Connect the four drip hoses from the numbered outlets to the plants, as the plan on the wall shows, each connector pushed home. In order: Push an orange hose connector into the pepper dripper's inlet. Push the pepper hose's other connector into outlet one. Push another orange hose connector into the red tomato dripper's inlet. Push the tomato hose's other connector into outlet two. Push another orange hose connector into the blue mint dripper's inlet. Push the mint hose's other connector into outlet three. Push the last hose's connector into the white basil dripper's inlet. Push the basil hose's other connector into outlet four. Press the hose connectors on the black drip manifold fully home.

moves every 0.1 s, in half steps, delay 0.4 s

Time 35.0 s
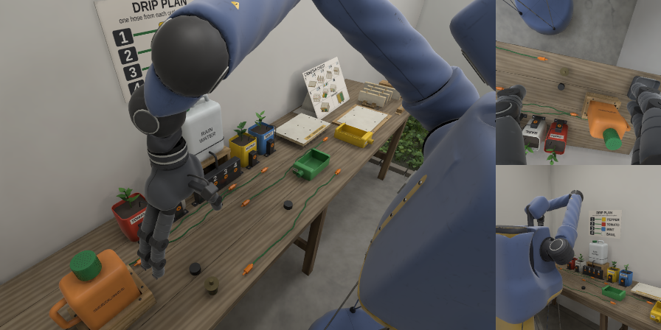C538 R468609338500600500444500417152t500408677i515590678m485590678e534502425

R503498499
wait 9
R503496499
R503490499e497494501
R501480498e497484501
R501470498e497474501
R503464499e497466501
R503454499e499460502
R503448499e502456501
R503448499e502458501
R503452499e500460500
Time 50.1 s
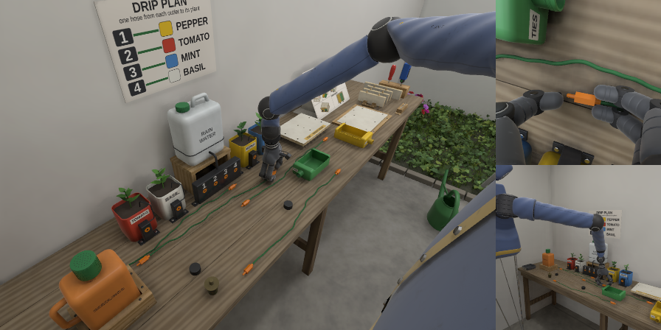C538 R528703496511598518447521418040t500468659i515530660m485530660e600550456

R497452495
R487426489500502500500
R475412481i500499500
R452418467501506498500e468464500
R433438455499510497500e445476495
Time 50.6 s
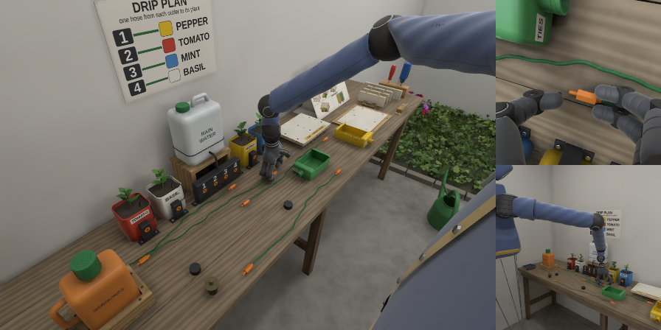C538 R528698496511598518447521418040t500468659i515531661m485531660e601547456

R413460444495512503500e434496491
R410482441490512505500e437510488
R410494441487512506500
R414502442489512507500
R417512444489512509500
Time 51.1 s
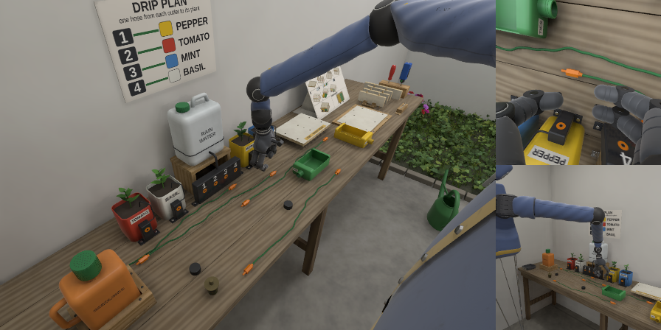C538 R517682489511598517443520421040t500468659i515530660m485531660e598538457

R424524450488510511500
R440536459490506511500
R461538472491504510500
R480524485
hold
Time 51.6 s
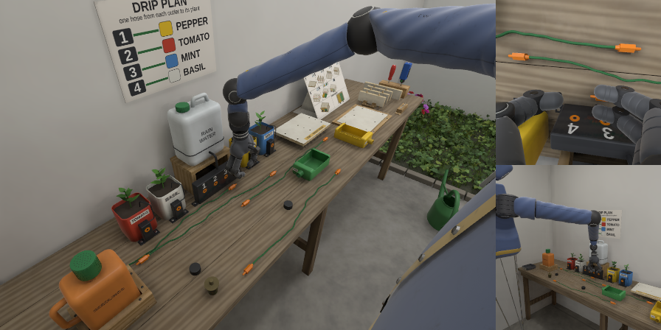C538 R493683474506600505433508426040t500468659i515530660m485531660e583543454

hold
hold
hold
hold
R490518505508496494500e459508484
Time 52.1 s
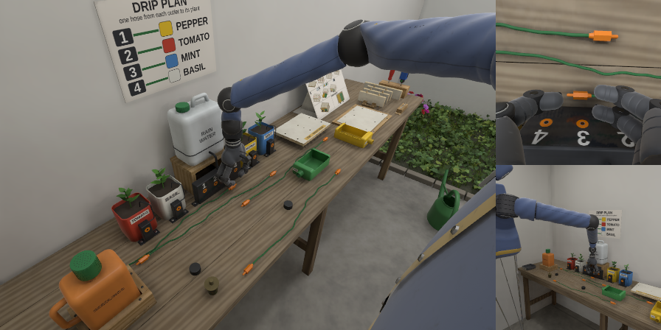C538 R485690469501600500431501428040t500468659i515530660m485531660e578551451

R481540513517492487500e422518468
R476548509523492482500e402528458
R482546505523494482500
R491536501516496490500
R503526499
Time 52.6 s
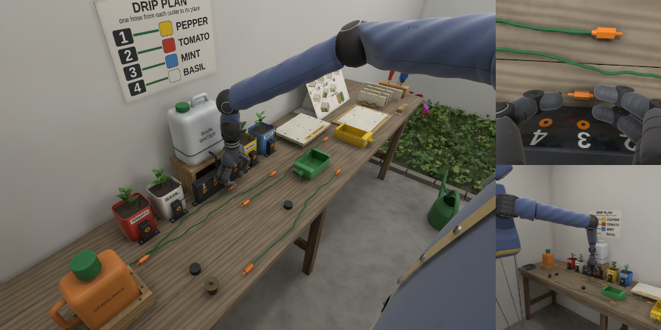C538 R484693470503600504433505426040t500468659i515530660m485531660e575551450

R520512490
R536502480
R547498479501500498500i500501500
R552498483501502498500
R554498490
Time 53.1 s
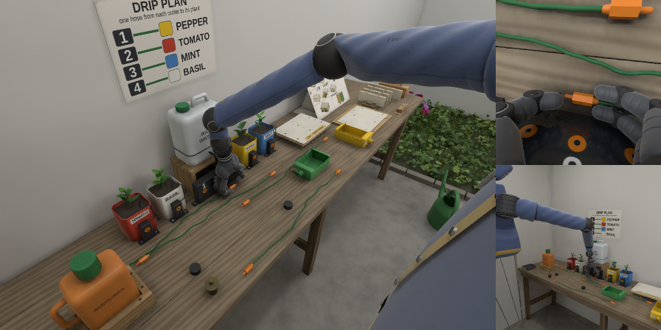C538 R482703473512598516436520426040t500468659i515530660m485531660e560557443

R555498499500502500500
R551498504500502500500e536496514
R542498505498502499500
R524498504
R506498500
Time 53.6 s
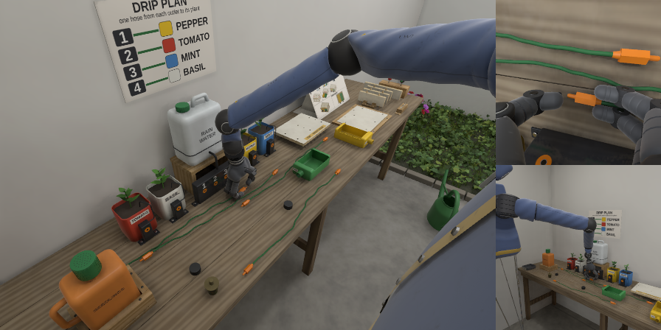C538 R497703469513598516436521426040t500468659i515531660m485531660e574556449

hold
hold
R501476498503502499500t500505500i500495500m500495500
R503452499
R509428505501508498500i500495500m500495500
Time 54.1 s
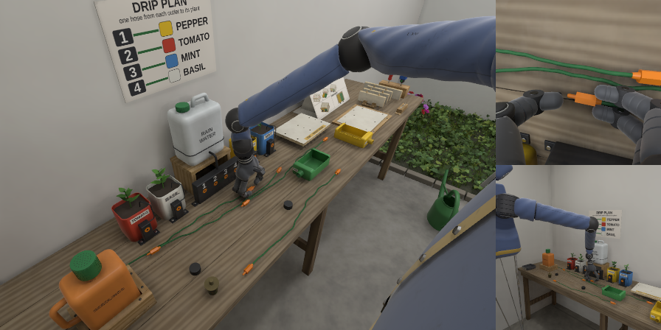C538 R502703470513598515435520427040t500468659i515531660m485531660e578554450

R517418512501514498500t500500499i500499499m500499499
R521424519500524500500t500506497i500494498m500495498e523462512
R529444522498532499500t500499500i500499500m500499500
R526464523498536499500t500505498i500494499m500494499
R524478523500536500500t500498501i500501501m500501501
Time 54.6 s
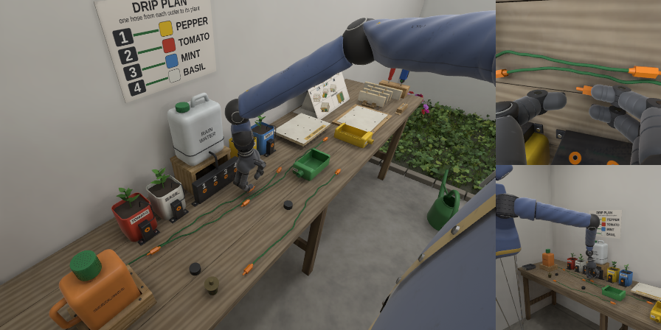C538 R504690472514598516431521431031t500473659i515526660m485526660e582547453

R526486523497536503500t500499501i500502501m500501501
R525488521495536509500
R527490521496536511500
R527492521496536513500
R527496519496536513500
